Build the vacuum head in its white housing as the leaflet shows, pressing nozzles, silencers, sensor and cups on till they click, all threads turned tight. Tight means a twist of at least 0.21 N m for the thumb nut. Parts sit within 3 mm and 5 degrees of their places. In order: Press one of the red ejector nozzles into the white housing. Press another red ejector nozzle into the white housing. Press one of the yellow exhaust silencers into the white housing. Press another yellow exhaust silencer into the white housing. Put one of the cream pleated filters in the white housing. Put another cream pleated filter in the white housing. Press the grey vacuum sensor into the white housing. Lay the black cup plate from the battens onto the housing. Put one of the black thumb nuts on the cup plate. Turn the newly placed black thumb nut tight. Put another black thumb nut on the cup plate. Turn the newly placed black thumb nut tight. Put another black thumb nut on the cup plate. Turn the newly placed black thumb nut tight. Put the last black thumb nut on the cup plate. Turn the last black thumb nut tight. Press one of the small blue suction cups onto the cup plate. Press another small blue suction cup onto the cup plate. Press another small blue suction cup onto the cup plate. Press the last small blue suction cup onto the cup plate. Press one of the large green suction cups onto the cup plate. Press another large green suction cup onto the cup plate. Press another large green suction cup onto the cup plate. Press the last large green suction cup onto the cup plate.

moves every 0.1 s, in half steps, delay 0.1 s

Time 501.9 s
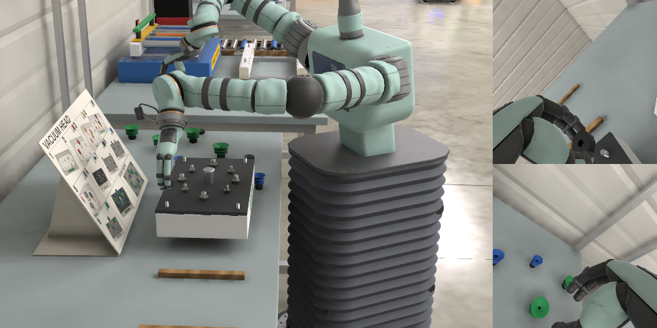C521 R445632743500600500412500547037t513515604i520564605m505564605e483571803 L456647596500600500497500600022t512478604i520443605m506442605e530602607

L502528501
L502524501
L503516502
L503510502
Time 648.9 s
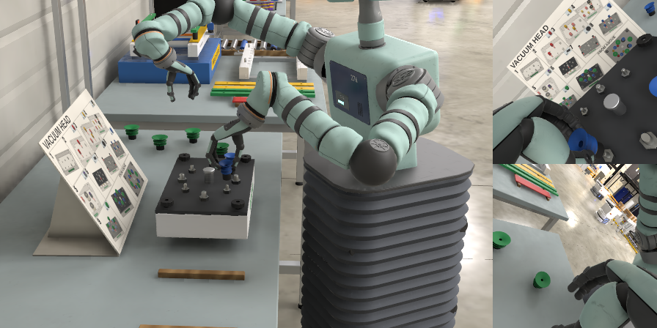C521 R454632713500600500585500553043t513511604i520567605m505567605e480578754 L488645614500600500600500504021t513477604i520444605m505443605e562623564

L503508500
L502506501t500497499i500501500
L502504501
L502504501t500496499
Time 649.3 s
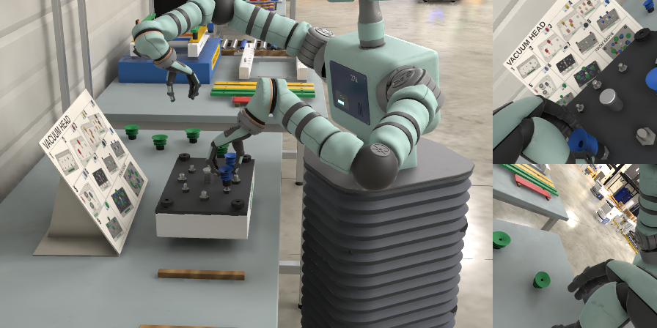C521 R454632713500600500585500553043t513511604i520567605m505567605e480578754 L488647613500600500600500504022t513478604i520443605m505442605e562625564

Lt500493499i499503499m500503499
hold
Lt500492498m500504498
Lt500493499
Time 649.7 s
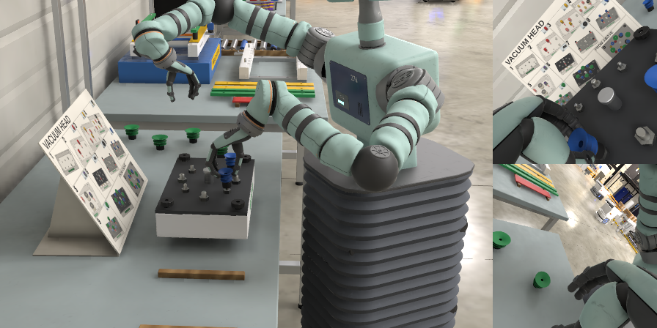C521 R454632713500600500585500553043t513511604i520567605m505567605e480578754 L488648613500600500600500504022t513477604i520443605m505442605e562625564

Lt500494499m500503499
Lt500492498m500504499
Lt500494498m500503499
Lt500498500i500501500m500501500
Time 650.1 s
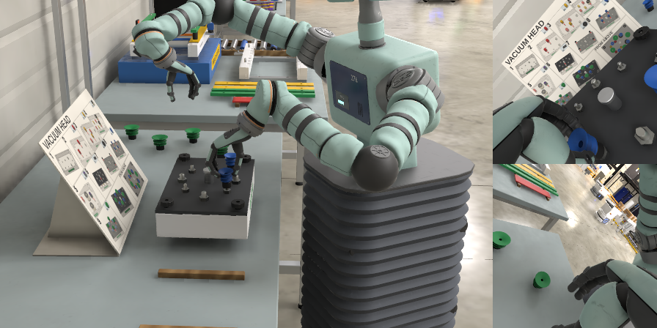C521 R454632713500600500585500553043t513511604i520567605m505567605e480578754 L488648613500600500600500504022t513477604i520443605m505442605e562625564

Lt500501500i500499500m500499500
Lt500501500
Lt500502500i500498500m500498500
Lt500503500i500497500m500497500
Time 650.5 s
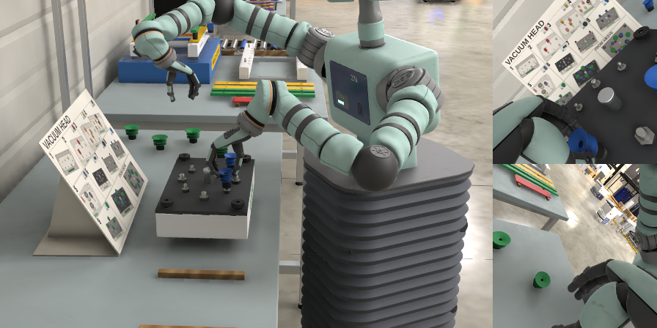C521 R454632713500600500585500553043t513511604i520567605m505567605e480578754 L488648613500600500600500504025t513479605i520442605m505441605e562625564

Lt500507500i500494500m500494500
Lt500509500i500493500m500492500
Lt500507500i500494500
Lm500498500
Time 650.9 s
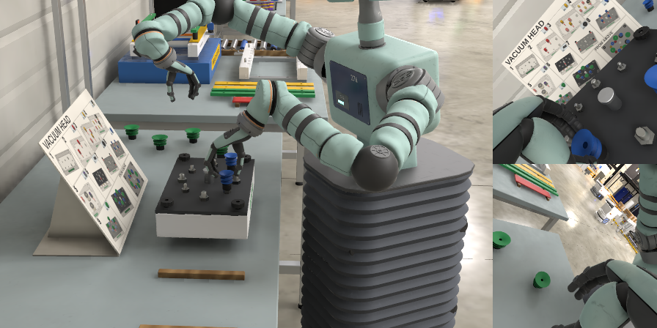C521 R454632713500600500585500553043t513511604i520567605m505567605e480578754 L488648613500600500600500504039t513486605i520435605m505434605e562625564

hold
hold
hold
L502500501
L502502501
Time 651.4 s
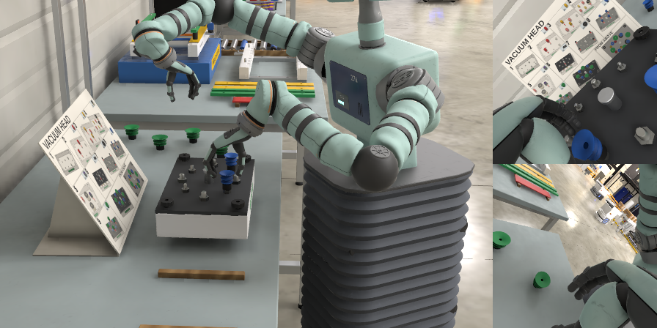C521 R454632713500600500585500553043t513511604i520567605m505567605e480578754 L488648613500600500600500504043t513489605i520433605m505433605e562625564

L503504502
L505508504
L505506504
L504502501
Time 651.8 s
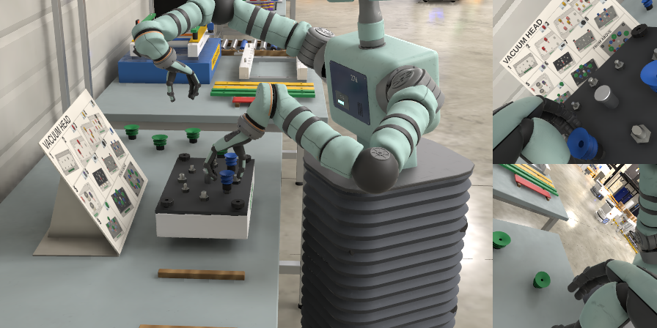C521 R454632713500600500585500553043t513511604i520567605m505567605e480578754 L488650614500600500600500504043t513489605i520433605m505433605e563626565

hold
hold
Lt500496500i500503500m501503500
Lt500494500i500508500m501505500
Lm500505500
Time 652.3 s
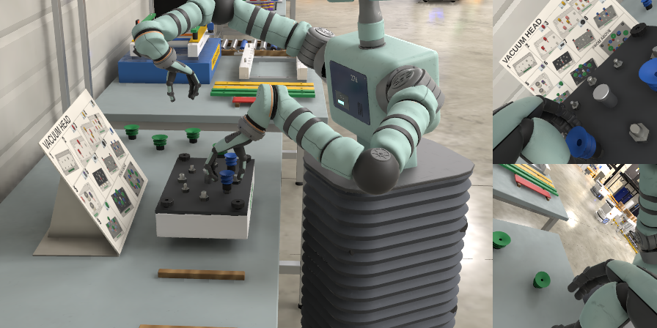C521 R454632713500600500585500553043t513511604i520567605m505567605e480578754 L488650614500600500600500504037t513486605i520436605m506436605e563627564

Lt500495500m500505500
Lt500496500i500504500m500505500
Lt500496500m500505500
Lt500496499m500502499
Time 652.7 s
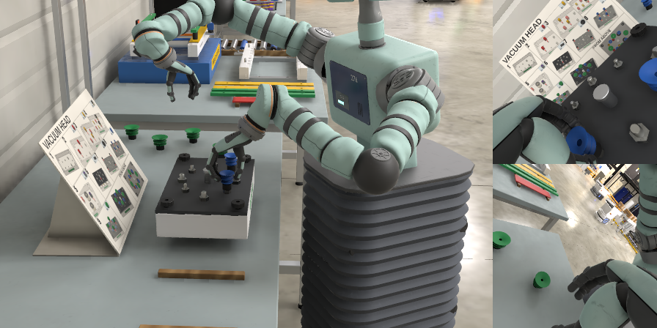C521 R454632713500600500585500553043t513511604i520567605m505567605e480578754 L488650614500600500600500504026t513481605i520442605m506442605e563627564

Lt501483495i499508498m499508497
Lt502475491i498513496m499512495
Lt502477492
Lt502479493
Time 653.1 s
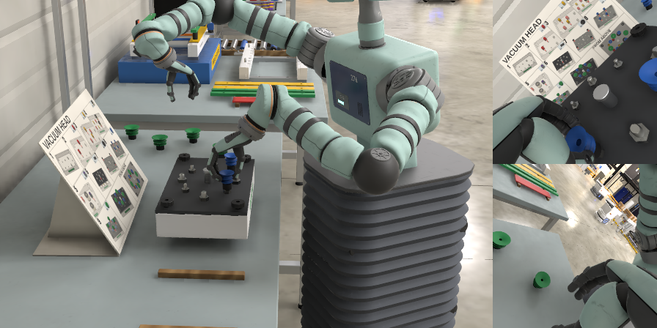C521 R454632713500600500585500553043t513511604i520567605m505567605e480578754 L488650614500600500600500504020t513476604i520444605m505444604e563627564

Lt501481494m500510497
Lt501484495i499509497m500508497
Li499510497
Lt502473489i499515495m500513494
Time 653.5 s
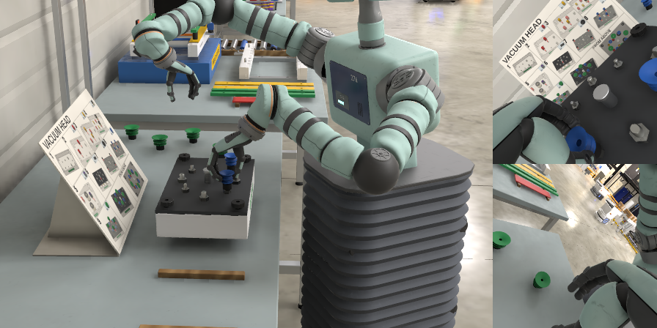C521 R454632713500600500585500553043t513511604i520567605m505567605e480578754 L488650614500600500600500504020t513477604i520444605m505444605e563627564

L502498501t503471488i498516495m500514494
L502500501t503469487i498517494m500515494
L502502501e498512506
L502508501
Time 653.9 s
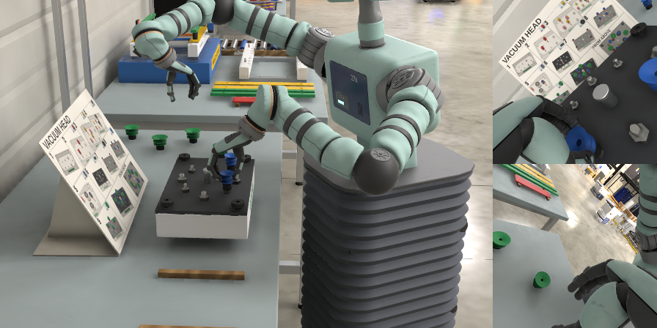C521 R454632713500600500585500553043t513511604i520567605m505567605e480578754 L488650614500600500600500504019t513477604i521445605m505444605e563627565

L502514501
L503520500
L503522500
L502522501
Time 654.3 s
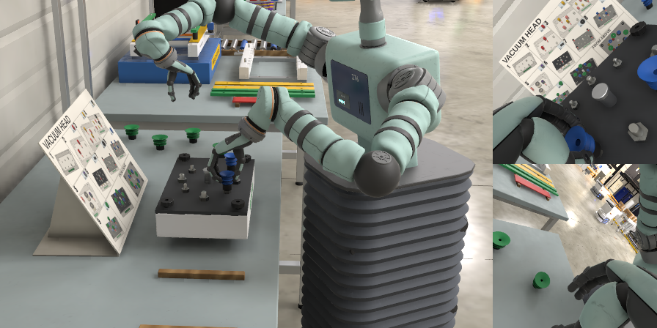C521 R454632714500600500585500553043t513511604i520567605m505567605e480578753 L488651614499600500600501504019t512476604i521446605m505444604e563629565

hold
hold
L502514501
L502508501
L502500501
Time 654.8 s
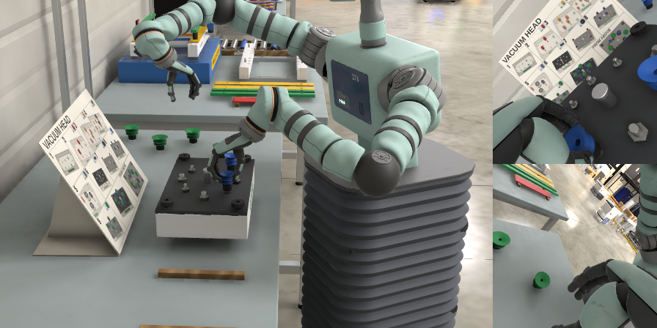C521 R454632713500600500585500553043t513511604i520567605m505567605e480578753 L488651614499600500600501504019t512477604i521446605m505445604e563628565

L502492501
L503492502
hold
hold
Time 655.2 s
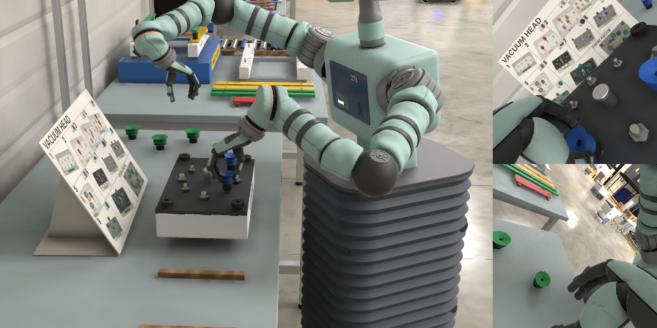C521 R454632713500600501585500553043t513511604i520567605m505567605e480578754 L488651614500600500600500504019t512477604i521446605m505445605e563628565

hold
Lt503475490i497512496m499512495
Lt501491498i499504499m500504499
Lt500501500i500499500m500499500
Lt500501500
Lt500502500i500499500m500499500
Lt500502500i500498500m500498500
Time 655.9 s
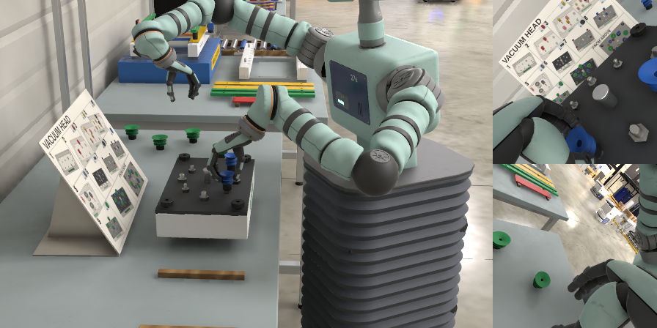C521 R454632713500600500585500553043t513511604i520567605m505567605e480578754 L488650614500600500600500504024t512479604i521443605m505442605e563627565

Lt500506500i500494500m500495500
Lt501510500i500489500m500488499
Lt501508500i499492500m500492500
Lm500496500
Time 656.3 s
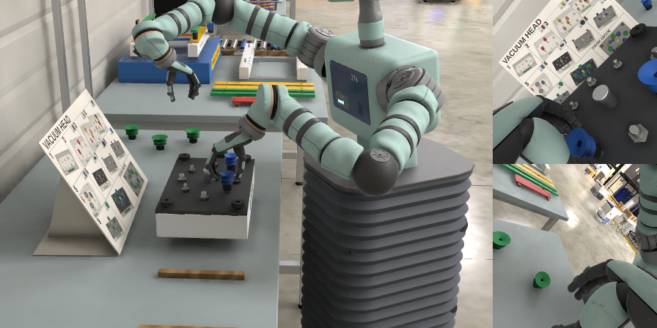C521 R454632713500600500585500553043t513511604i520567605m505567605e480578754 L488650614500600500600500504041t512487604i521434605m505433605e563627565

Lt500501500
hold
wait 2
R492502507t500497500i500503500m500503500 L503486500
R482510514499496502500 L503474500
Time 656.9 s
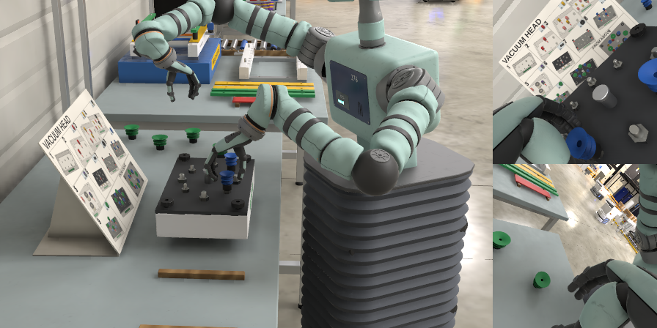C521 R453633714500600501585500553044t513511604i520568605m505568605e480578753 L488649614500600500600500504043t513489604i520433605m505433605e563627565

R470518520499486502500 L501470498
R460522525500476500500 L504470495500498500500
R456524527500470500500 L510470487500490500500
R456524527500464500500 L517472478500482500500
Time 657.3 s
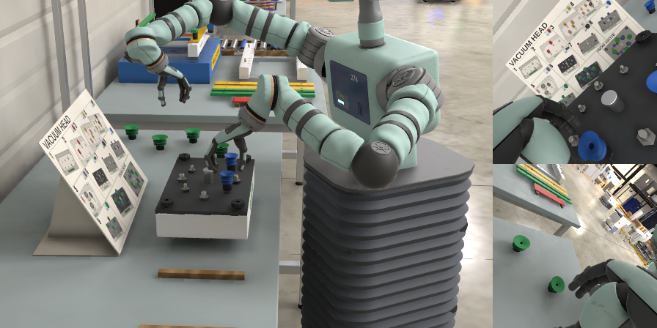C521 R444638719501600500575500566049t513508604i520570605m505570605e479579750 L489643612500600500600500507043t513489604i520433605m505433605e563622563

R457524530500462503500 L523478470500474500500
R457524530500462503500 L524480466500468500500
R457526530500460503500 L525482461500464500500
R455526529500460503500 L526486462498464499500
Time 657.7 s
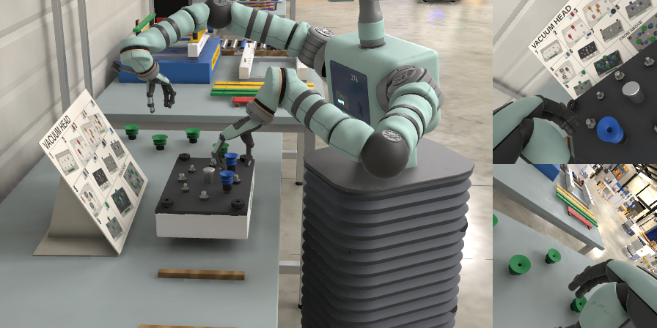C521 R434644725501600500553500585049t513508604i520570605m505570605e478581748 L494639605499600501595500530043t513488604i520433605m505433605e567615560

R455526529500462500500 L526486462498464499500
R455526529500462500500 L525486461500464500500e515476494
R455524529500460503500 L525484461500464500500e519476492
R455524529500460503500 L526486462500466500500e516474495
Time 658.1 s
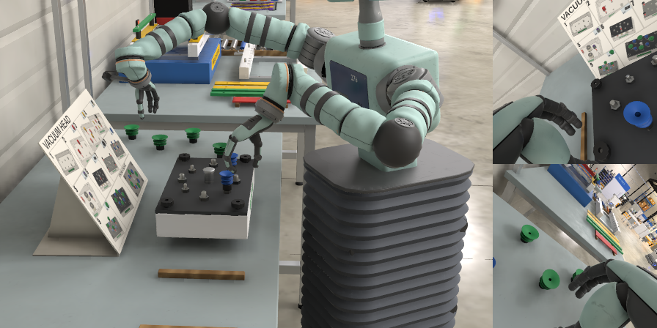C521 R424650731501600500526500596049t513508604i520570605m505570605e477585747 L499637596499600500584500555043t513489604i520433605m505433605e572608558

R455524529499462502500 L526486462498466499500
R455526529499462502500 L526484462498464499500
R454524530500460503500 L525484461500464500500
R455526529500460503500 L525486461500466500500
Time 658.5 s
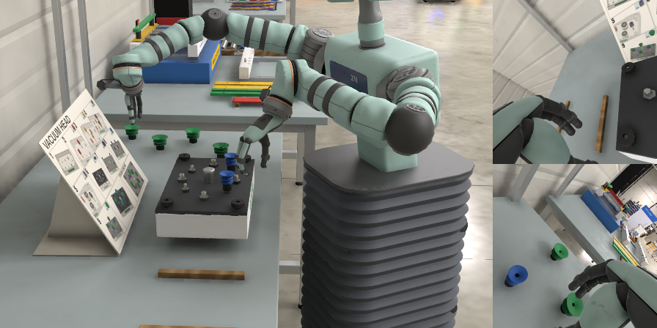C521 R413656737501600500497500600049t513508604i520570605m505570605e476589749 L504634587499600500566500575043t513489604i520433605m505433605e577601557

R455526529499462502500 L524486466498468499500
R455524529499462502500 L520488470498472499500
R459522527500464503500 L516490479500480500500
R465520523500468503500 L509494489500488500500
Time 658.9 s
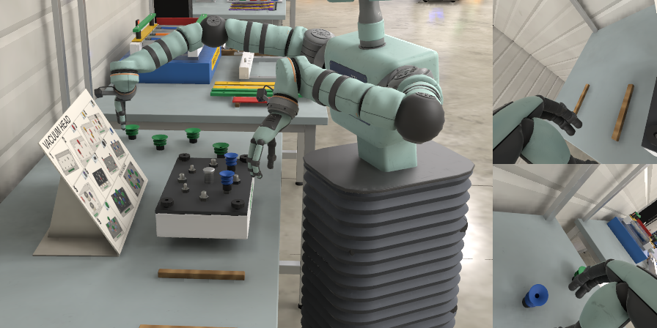C521 R403662743501600501470500595049t513508604i520570605m505570605e475595751 L509632581500600500549500587043t513489604i520433605m505433605e580596557

R475514516499478502500 L506496495
R487508510499486502500 L503496500
R495502506
hold
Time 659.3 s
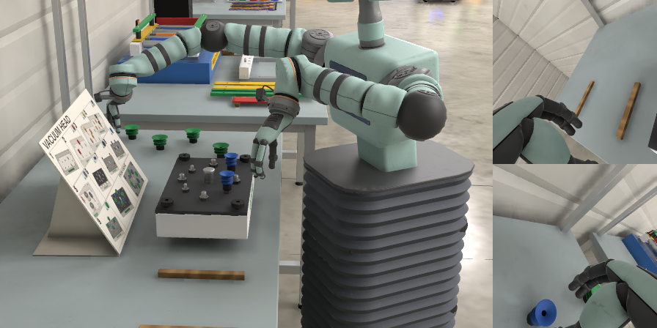C521 R399665745501600500459500591049t513508604i520570605m505570605e475598752 L509632580500600500547500588043t513489604i520433605m505433605e581596557

hold
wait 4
R503496502
hold
hold
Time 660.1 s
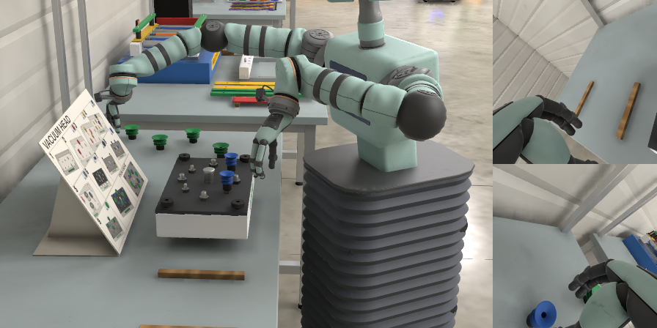C521 R399665746500600500459500591049t513508604i520570605m505570605e475598752 L509632580500600500547500588043t513489604i520433605m505433605e581596557

hold
R502508501
R500524500t500504500i500497500m500497500
R498542499t500510500i500492500m500492500
R497554498t500513500i500488500m500488500
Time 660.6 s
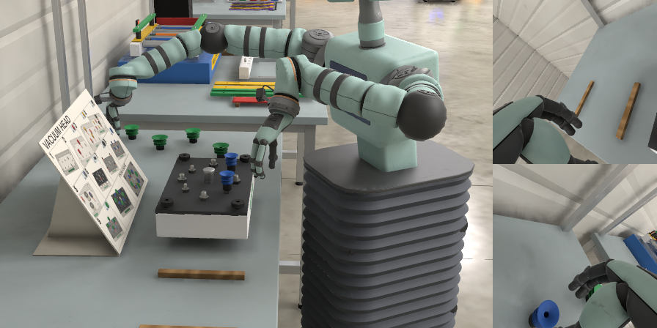C521 R399669745501600500459500591046t513510604i520569605m505568605e475602750 L509632580500600500547500588043t513489604i520433605m505433605e581596557

R500548500t500504500i500499500m500499500
R503530500t501516497i499493499m500493498
R504512501t500497500i500496500m500496500
R504502501t501509498i500493499m500494499
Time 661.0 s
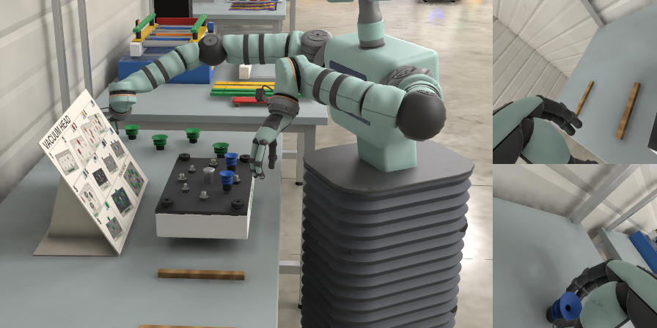C521 R398679745501600500459500591024t513523603i519560605m505560604e474608748 L509632580500600500547500588043t513489604i520433605m505433605e581596557

Rt502521493i499488497m500489497
Rt504536483i498482493m499483492
Rt504533484i498482493
Rt503531485i498480493m500482492
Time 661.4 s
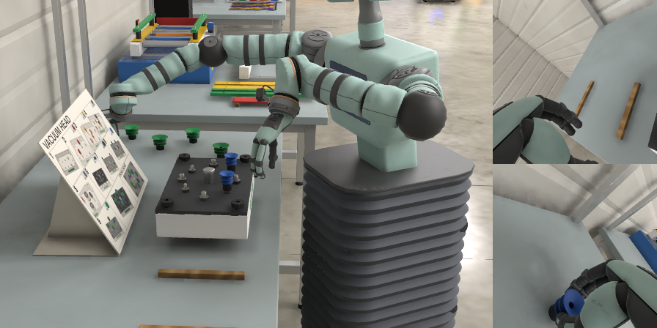C521 R398679745500600500459500591017t514527603i520556604m504556604e474608748 L509632580500600500547500588043t513489604i520433605m505433605e581596557

R503494502t502524490i498483495m501486495
R503484502t501517494i499489497m500490497
R503470500t500511496i499494498m499495498
R506452495500498500500t500507498i499497499m500497499
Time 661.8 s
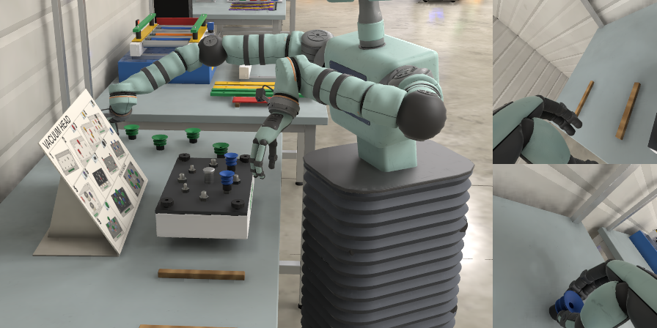C521 R398677745500600500459500591013t513527603i520553604m505553604e474606749 L509632580500600500547500588043t513489604i520433605m505433605e581596557

R511438489t500503500i499498500m500499500
R525434471500496500500t500501500i500499500m500499500
R538436451500494500500t499500500i500499500m500501500
R548446434500496500500t500499500i501500500
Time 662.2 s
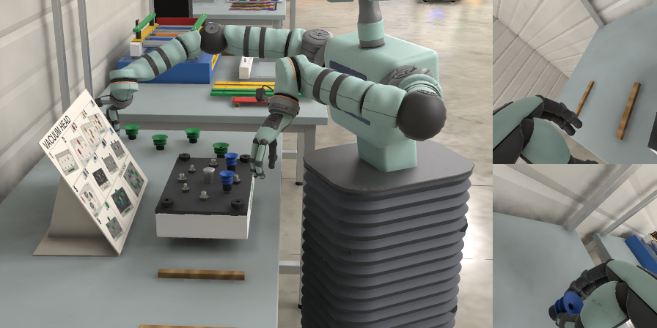C521 R401664740500600500456500590018t513524604i520555605m505555605e476594752 L509632580500600500547500588043t513489604i520433605m505433605e581596557

R554458423498496499500i500501500
R556468417498494499500t501501500i500499500m500498500
R557474416500494497500m500499500
R559478414500494497500t500501500e500482467
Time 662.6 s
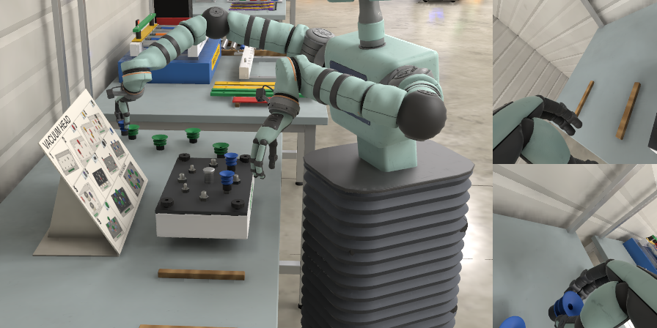C521 R413656723499600500453500588020t513522604i520556605m505555605e477585749 L509632580500600500547500588043t513489604i520433605m505433605e580596557

R559478414500494500500i500499500e500486464
R559480414500494500500
R559480414500494497500t500501500
R560480415500494497500
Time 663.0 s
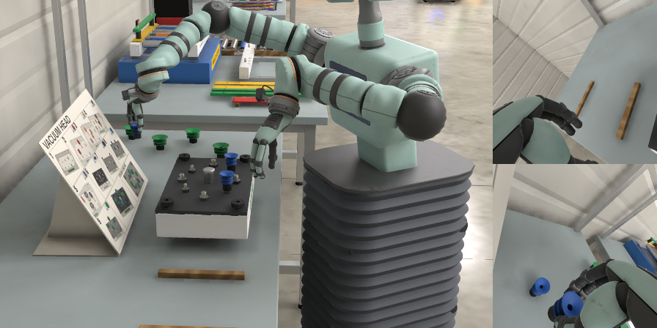C521 R425652704499600500448499586021t513522604i520555605m505556605e477581741 L509632580500600500547500588043t513489604i520433605m505433605e580596557

R559480417498494499500
R556478417500494500500
R556478417500494500500
R559480417498494499500
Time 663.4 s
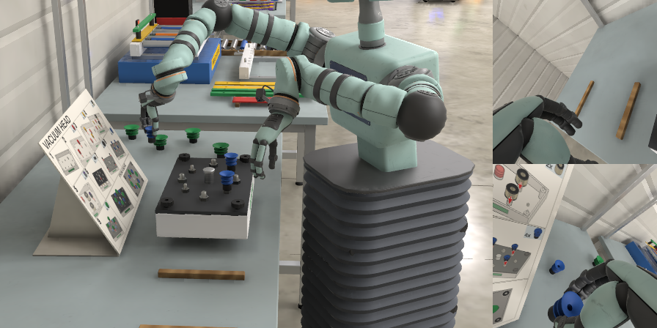C521 R438648685499600500444499583022t513521605i520555605m505556605e479578729 L509632580500600500547500588043t513489604i520433605m505433605e580596557

R559480417498494499500
R556480417500494500500
R556478417500494500500e521502427
R558478418498494499500e525502428
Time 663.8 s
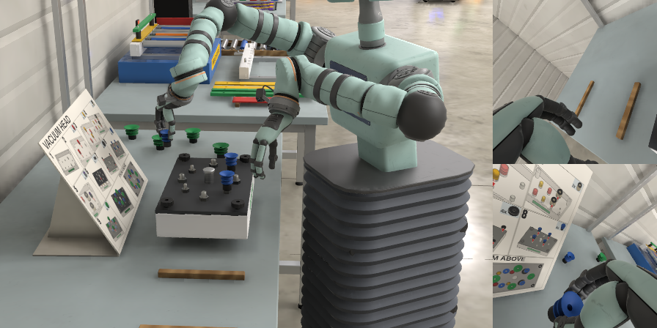C521 R450644667499600500441499580022t513521605i520555605m505556605e484576714 L509632580500600500547500588043t513489604i520433605m505433605e580595557

R557480420498494499500e530502432
R553482427e531506433
R546484437500496500500
R531486456
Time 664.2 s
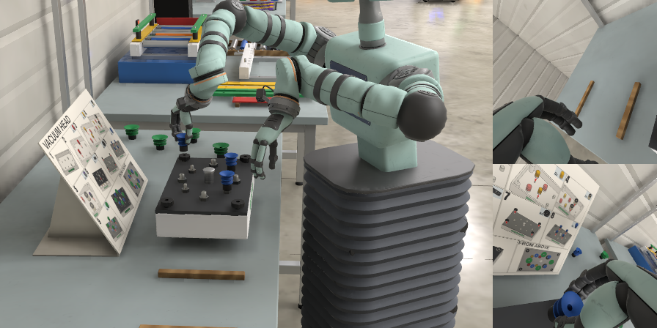C521 R462640649500600500438500578022t513521605i520555605m505556605e491576700 L509632580500600500547500588043t513489604i520433605m505433605e580596557

R520490475498496499500
R509494492
hold
R500498503499500502500
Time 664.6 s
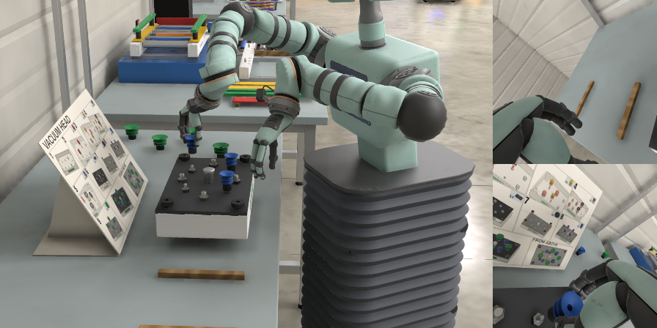C521 R466639644501600500436500577022t513521605i520555605m505556605e493576697 L509632580500600500547500588043t513489604i520433605m505433605e580596557

hold
hold
R502496504
hold
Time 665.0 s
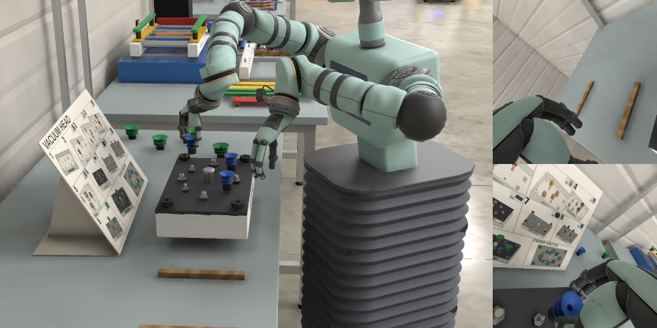C521 R466639643500600500436500577022t513521605i520555605m505556605e493576697 L509632580500600500547500588043t513489604i520433605m505433605e580596557

R502500504
R500506503
R499514504
R500526507
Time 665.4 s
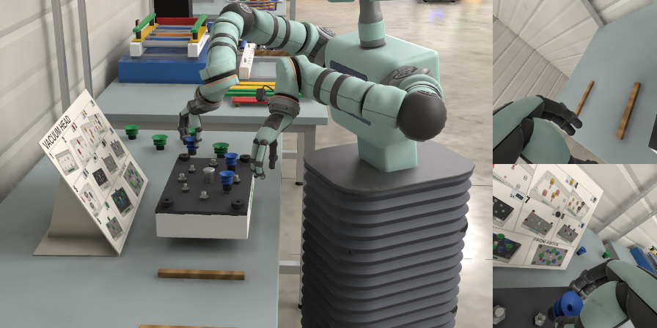C521 R466641644500600500436500577022t513521605i520555605m505556605e492577697 L509632580500600500547500588043t513489604i520433605m505433605e580596557

R501528506
R502520504
R502512504
R502510504
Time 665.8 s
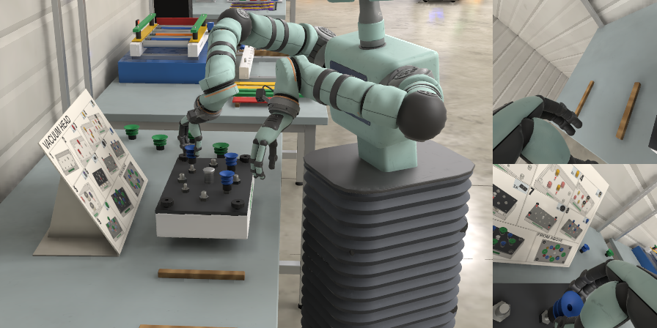C521 R465647644500600500436500577022t513521605i520556605m505556605e491580696 L509632580500600500547500588043t513489604i520433605m505433605e580596557

R502508504
R500508503
R500506503
hold
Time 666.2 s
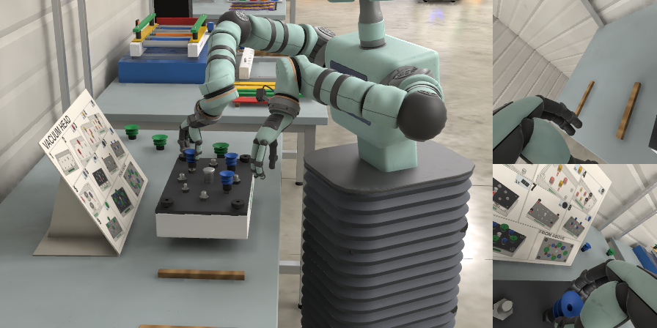C521 R465649644500600500436500577023t513520605i520556605m505556605e491582696 L509632580500600500547500588043t513489604i520433605m505433605e580596557

hold
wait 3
R501498506
hold
hold
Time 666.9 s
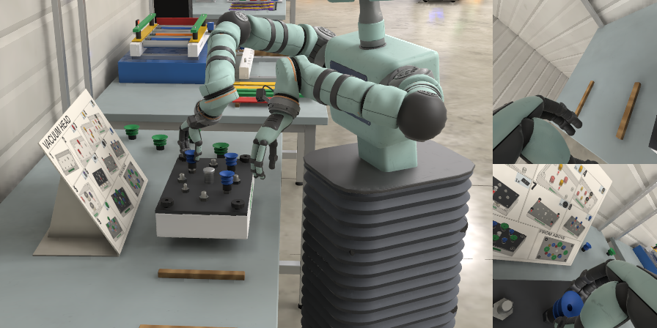C521 R465649644500600500436500577023t513520605i520556605m505556605e490582697 L509632580500600500547500588043t513489604i520433605m505433605e580596557

hold
Rt501510498i499496499m500496499
Rt503521493i498491497m500491497
Rt504532487i498485495m499486494
Rt504533485i498484494m499485493
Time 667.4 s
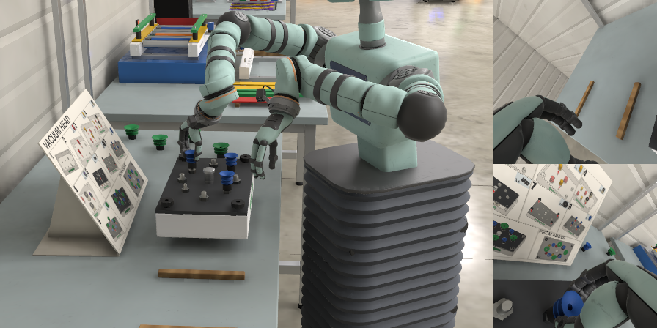C521 R465649644500600500436500577020t513522604i520555605m506555605e490582697 L509632580500600500547500588043t513489604i520433605m505433605e580596557

R502500504i498483494m499484493
R502504504
R500508503
R500512503
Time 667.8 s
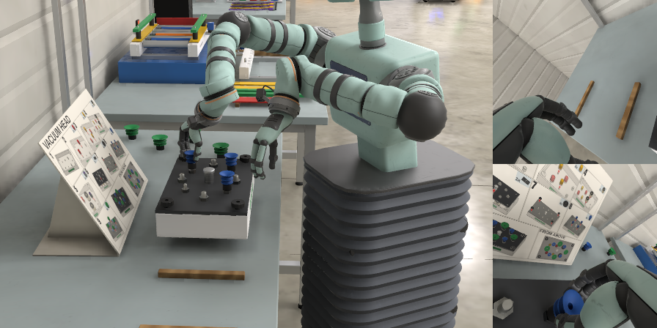C521 R466650644500600500436500577019t513524604i521555605m505555605e490583696 L509632580500600500547500588043t513489604i520433605m505433605e580596557

R501516506
R501520506
R499520504
hold
